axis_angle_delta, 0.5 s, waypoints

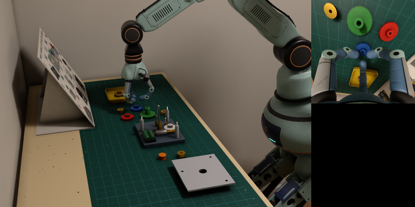R 540 -65 36, -1 0 -100, 97 -23 -1, 21, tips 0 -19 132, 16 9 132, -16 9 132. Base. Camera 779 1306 621, -20 -90 -40, -97 23 -3

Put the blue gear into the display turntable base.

position: -0.1 -0.1 -2.9; rotation: 0.05 0.98 -0.22 0.1; gripper: 1.2; thumb: 0.0 0.5 0.0; index: -0.4 -0.2 0.0; middle: 0.4 -0.2 0.0
base: 0.0 0.1 0.0
